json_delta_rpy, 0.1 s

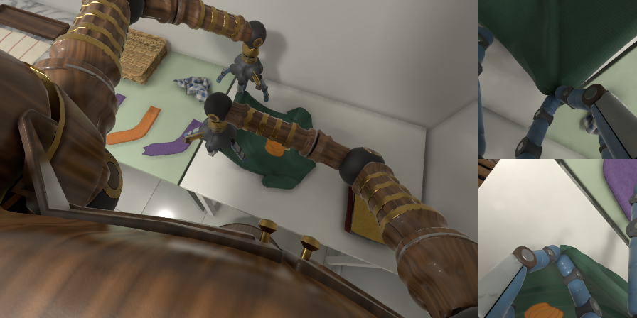R 432 258 121, 0 13 -99, 100 0 0, 0, tips 0 -8 180, 128 0 172, 0 10 179, -124 0 174. L 745 270 122, 0 13 -99, -100 -1 0, 0, tips 0 10 178, 115 0 177, 0 -9 181, -115 0 177. Base. Camera 94 26 915, 38 15 -91, 37 -93 0

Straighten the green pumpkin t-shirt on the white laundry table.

{"right": {"position": {"x": -0.6, "y": 2.7, "z": -10.3}}, "left": {"position": {"x": 0.6, "y": 1.8, "z": -10.2}}}
